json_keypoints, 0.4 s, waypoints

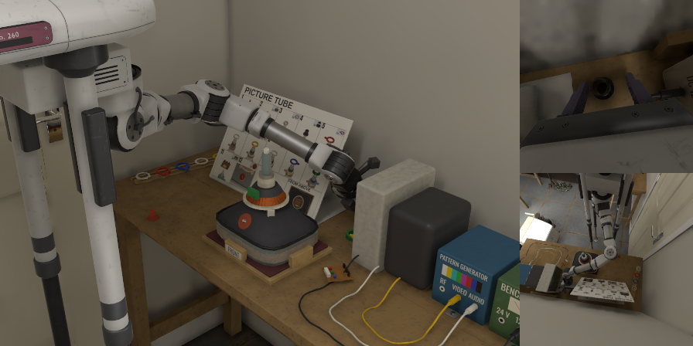R 874 -171 787, 62 2 -78, 4 -100 1, 67. Base. Camera -332 -1087 1635, 60 67 -44, 75 -67 0
{"arm": {"points": [799.5, -173.3, 881.3, 872.6, -127.9, 787.1, 875.8, -214.5, 787.7]}, "base": [0.0, 0.0, 0.000]}

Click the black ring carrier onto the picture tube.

{"arm": {"points": [799.4, -173.5, 876.1, 872.5, -128.1, 781.9, 875.7, -214.7, 782.5]}}
